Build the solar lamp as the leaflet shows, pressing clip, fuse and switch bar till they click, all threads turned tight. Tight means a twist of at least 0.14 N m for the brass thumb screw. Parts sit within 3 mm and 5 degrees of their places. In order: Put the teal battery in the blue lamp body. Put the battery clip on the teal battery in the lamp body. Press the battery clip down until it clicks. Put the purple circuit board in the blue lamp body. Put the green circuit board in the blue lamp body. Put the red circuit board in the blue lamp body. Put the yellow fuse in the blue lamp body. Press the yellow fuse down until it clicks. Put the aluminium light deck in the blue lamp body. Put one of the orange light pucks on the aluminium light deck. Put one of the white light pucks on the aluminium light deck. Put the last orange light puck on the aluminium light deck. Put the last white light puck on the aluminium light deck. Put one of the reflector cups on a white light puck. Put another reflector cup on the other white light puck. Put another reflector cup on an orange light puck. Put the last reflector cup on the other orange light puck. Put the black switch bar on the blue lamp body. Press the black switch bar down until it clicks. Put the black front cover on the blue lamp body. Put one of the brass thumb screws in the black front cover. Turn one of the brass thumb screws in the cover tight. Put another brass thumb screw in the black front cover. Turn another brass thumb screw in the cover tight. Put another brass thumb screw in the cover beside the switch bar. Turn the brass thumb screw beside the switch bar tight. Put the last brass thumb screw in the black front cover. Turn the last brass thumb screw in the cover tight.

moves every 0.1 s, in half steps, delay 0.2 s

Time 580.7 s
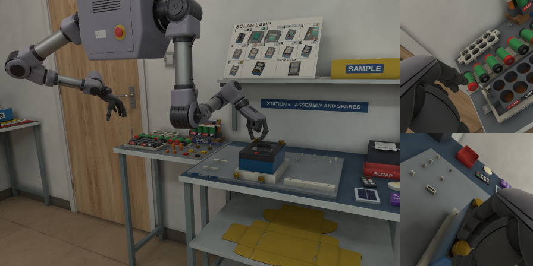C514 R560581557500600499596500472023t516528625i522567625m505565625r488541557l472539551e486546500 L391569640500600500451500413096t515512623i526395624m505394625r484394622l460398603e315500572

R498498499501404498500l500499505
R498498499502442501500r500500505l500500504
hold
R499500502502496501500
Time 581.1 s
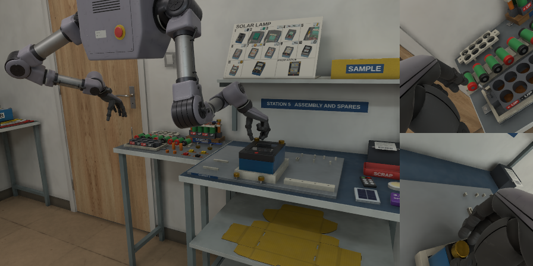C514 R560581557501600499594500534028t515525625i522568625m505568626r489540564l473537558e493539479 L392569639500600500451500413096t515512623i526395624m505394625r484394622l460398603e315499572

hold
hold
hold
hold
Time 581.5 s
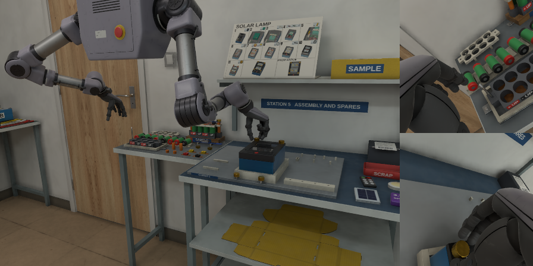C514 R560581557500600500593500536028t515525625i522568625m505568626r489540566l473538559e494538478 L392569640500600500451500413096t515512623i526395624m505394625r484394622l460398603e315500572

R500502500
R502502501
hold
hold
hold
